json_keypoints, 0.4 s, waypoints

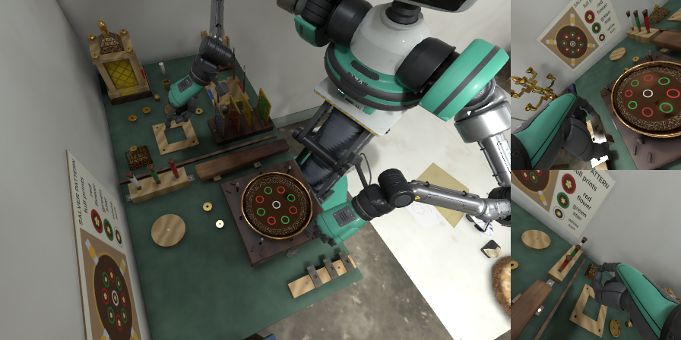R 499 -295 191, -1 -1 -100, 93 -37 0, 0, tips 33 78 95, 28 110 121, 5 40 64, -10 37 58, -22 37 54. L 458 197 158, 1 1 -100, -93 36 0, 35, tips 14 -11 124, 15 -79 125, 6 -45 63, -10 -43 56, -22 -42 51. Base. Camera 755 188 805, -40 -31 -86, -71 70 8
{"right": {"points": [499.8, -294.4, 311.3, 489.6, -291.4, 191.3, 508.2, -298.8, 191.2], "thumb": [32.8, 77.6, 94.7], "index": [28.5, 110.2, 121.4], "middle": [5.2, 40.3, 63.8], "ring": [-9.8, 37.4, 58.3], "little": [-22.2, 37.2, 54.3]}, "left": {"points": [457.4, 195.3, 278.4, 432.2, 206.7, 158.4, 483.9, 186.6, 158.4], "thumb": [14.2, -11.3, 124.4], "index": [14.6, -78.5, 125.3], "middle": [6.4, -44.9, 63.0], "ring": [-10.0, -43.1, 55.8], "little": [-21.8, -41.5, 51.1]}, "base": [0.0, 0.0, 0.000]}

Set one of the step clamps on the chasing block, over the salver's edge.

{"right": {"points": [499.7, -294.2, 311.0, 489.6, -291.5, 191.0, 508.6, -299.1, 191.0], "thumb": [32.7, 77.0, 95.3], "index": [28.9, 110.3, 121.4], "middle": [5.2, 40.0, 63.4], "ring": [-9.9, 37.5, 58.2], "little": [-22.0, 37.6, 54.7]}, "left": {"points": [417.9, 177.3, 278.9, 406.7, 193.4, 158.9, 430.1, 161.6, 158.9], "thumb": [14.9, -30.1, 122.4], "index": [16.6, -59.5, 121.5], "ring": [-10.2, -43.4, 55.5], "little": [-20.6, -39.9, 52.8]}, "base": [-0.2, 0.2, 0.000]}
